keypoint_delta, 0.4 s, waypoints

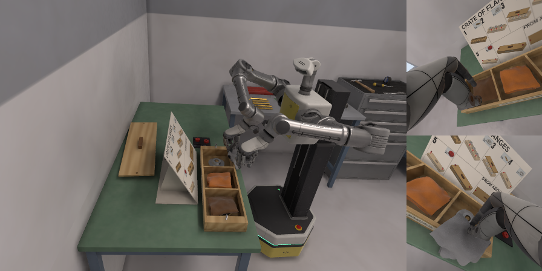R 195 755 1148, 0 100 0, -100 0 -4, 0, tips 17 40 135, 18 56 136, 7 49 68, -11 47 60. L 224 654 880, 0 100 0, 96 0 27, 14, tips 15 -29 134, 16 -72 135, 7 -47 80, -11 -43 71. Base. Camera 866, 4 51 86, 100 -7 0

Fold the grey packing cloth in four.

R468513499500500499500500499t504533485i506468483m500500500r500500500 L500500500504500501496500499t500500500i500501500m500500500r500500500 B500500500
